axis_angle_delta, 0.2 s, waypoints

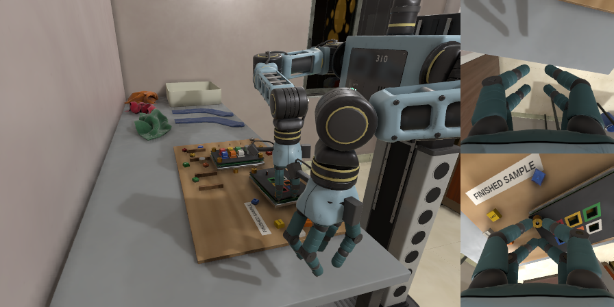R 404 110 54, -6 2 -100, -38 -92 0, 11, tips 18 -13 131, 19 14 131, -19 7 130, -19 -4 131. L 472 355 92, 0 0 -100, -99 -16 0, 22, tips 19 19 131, 19 -19 131, -19 -19 131, -19 19 131. Base. Camera 693 629 403, -25 -89 -39, -96 27 0

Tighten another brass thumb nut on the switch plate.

right position: 0.7 0.9 0.0; rotation: 0.00 0.00 -1.00 37.5; gripper: 0.0; thumb: 0.0 0.8 -0.3; index: 0.0 -1.2 -0.5; middle: 0.0 -1.1 -0.6; ring: 0.0 1.2 -0.6
left position: 0.0 0.0 0.0; gripper: 2.1; thumb: 0.0 0.1 0.0; index: 0.0 0.0 0.0; middle: 0.0 0.0 0.0; ring: 0.0 0.0 0.0
base: 0.0 0.0 0.0
